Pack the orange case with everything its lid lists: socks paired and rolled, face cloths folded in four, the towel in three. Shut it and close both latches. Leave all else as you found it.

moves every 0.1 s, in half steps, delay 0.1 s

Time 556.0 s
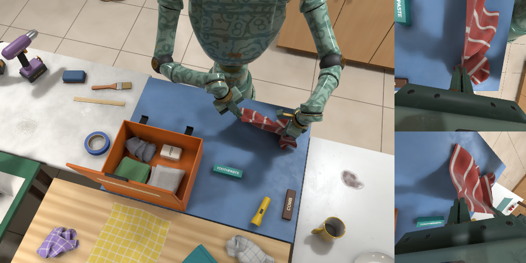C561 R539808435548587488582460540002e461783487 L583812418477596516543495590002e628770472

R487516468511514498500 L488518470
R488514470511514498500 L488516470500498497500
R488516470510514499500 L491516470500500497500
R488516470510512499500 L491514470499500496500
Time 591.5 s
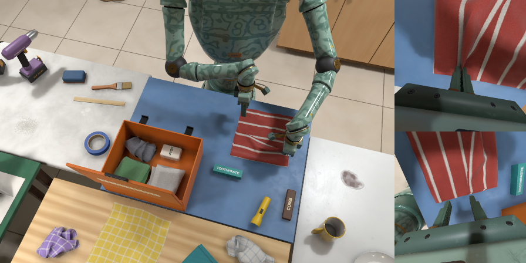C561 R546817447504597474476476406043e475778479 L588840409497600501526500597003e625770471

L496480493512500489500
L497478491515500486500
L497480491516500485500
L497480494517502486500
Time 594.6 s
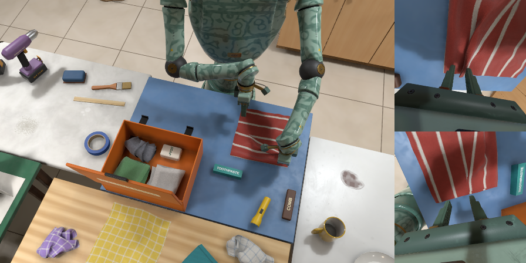C561 R546817447504597474476476406043e475778479 L586836403513598517525481595025e605762458

hold
L500494503497500500500
L500486503496500501500
L501484504496500501500
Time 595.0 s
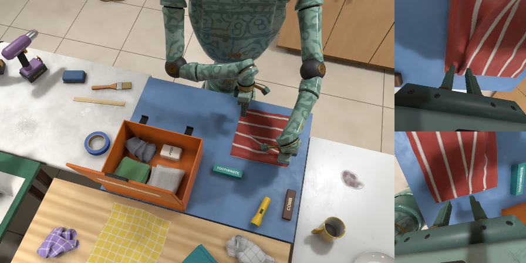C561 R546818447504597474476476406043e475778479 L586836403513598515525482595025e606762459

L503484506494500503505
L503482509493498510500
L504478513491498517504
L505478514489498518500
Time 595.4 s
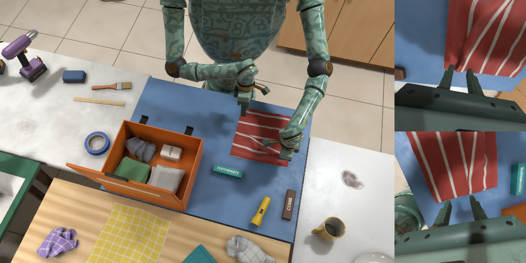C561 R546818447504597474476476406043e475778479 L586832404508599510525488596034e614764461

L504478513489498518500
L503486509494500511500
hold
L499500501
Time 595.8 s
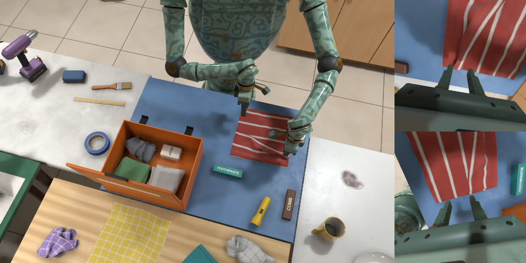C561 R546817447504597474476476406043e475778479 L587828407498600504526497597034e625766467

hold
L500502500500500500497
L499514493500500500497
L498528489497500500500
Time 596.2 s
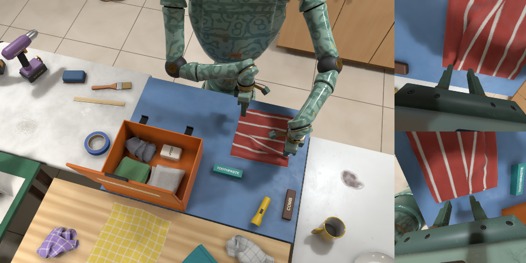C561 R546817447504597474476476406043e475778479 L587829406498600504526497597031e624766467

L498532486496500498500
L498532486496500498500
L499524490
L500518497
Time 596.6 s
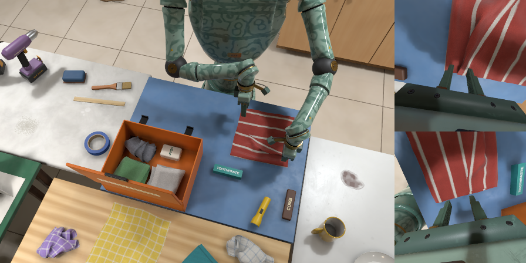C561 R546817447504597474476476406043e475778479 L586836403498600502526498597031e620767466

L501514501
L499514501
L499514501
L500512500
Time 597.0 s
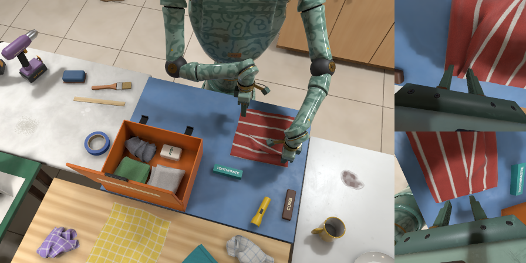C561 R546817447504597474476476406043e475778479 L586840403498600502526499597031e618768466

L500506500500500500497
L501502501
hold
L501502501500500500508
hold
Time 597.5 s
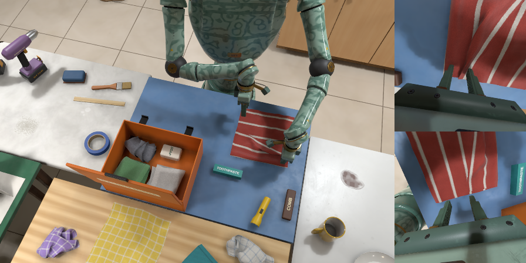C561 R546817447504597474476476406043e475778479 L586841403498600502526499597031e617768466

hold
hold
hold
L501502504497500500509
L503502509497500500517
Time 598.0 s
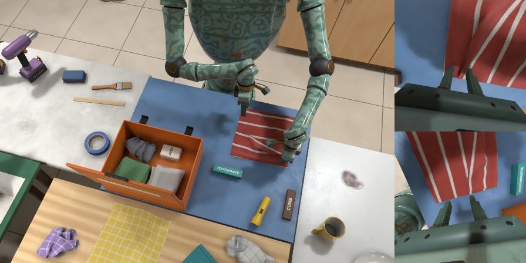C561 R546817447504597474476476406043e475778479 L586841403498600502526499597038e617768466

L502502511500500500500
L502502511500500500508
L504502510
L504502510
